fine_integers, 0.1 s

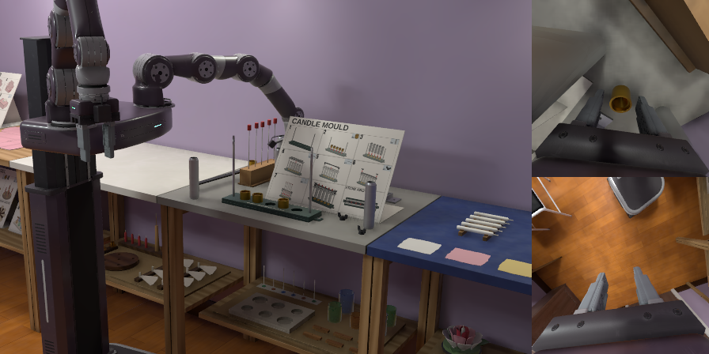R 300 -387 315, 0 0 -100, 42 91 0, 47. L 382 636 30, 12 4 -99, -34 94 -1, 57. Base. Camera 1227 -1514 649, -40 88 -26, 91 42 1
30028,-38684,31509,-6735,-30629,-30,4667,38183,63612,2983,-5279,29657,254,5708,0,0,0

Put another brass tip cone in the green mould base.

30022,-38696,31503,-6736,-30632,-44,4667,38144,63618,2338,-5275,29631,291,5708,0,1,2
